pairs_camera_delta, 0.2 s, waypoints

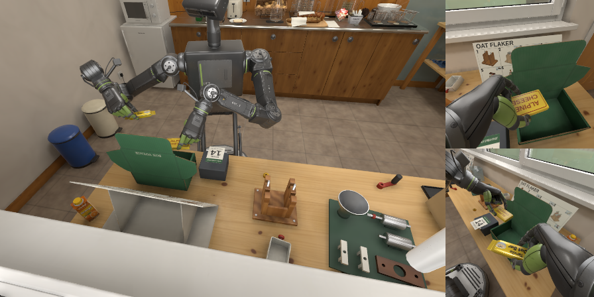R -370 -145 853, 47 49 74, 34 67 -66, 17, tips 15 24 125, 15 68 126, 7 45 63, -10 42 56, -22 42 51. L -168 -27 798, -52 59 62, 4 -71 70, 33, tips 16 -13 124, 15 -78 125, 6 -45 62, -10 -43 56, -22 -42 51. Base. Camera 756, -2 -70 -71

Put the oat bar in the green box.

R: position x=+1 y=-1 z=+0 grip=-15 thumb thumb_x=+0 thumb_y=+10 thumb_z=-2 index index_x=+1 index_y=-10 index_z=-2 middle middle_x=+0 middle_y=+0 middle_z=+0 ring ring_x=+0 ring_y=+0 ring_z=+0 little little_x=+1 little_y=+0 little_z=+1 | L: position x=+1 y=+0 z=+0 rotation rx=+0.0 ry=-0.1 rz=+0.1 grip=-15 thumb thumb_x=+1 thumb_y=-12 thumb_z=-1 index index_x=+1 index_y=+12 index_z=-2 middle middle_x=+0 middle_y=+0 middle_z=+0 ring ring_x=+0 ring_y=+1 ring_z=+0 little little_x=+0 little_y=+0 little_z=+0 | base forward=-14 left=-43 turn_left=+0.0
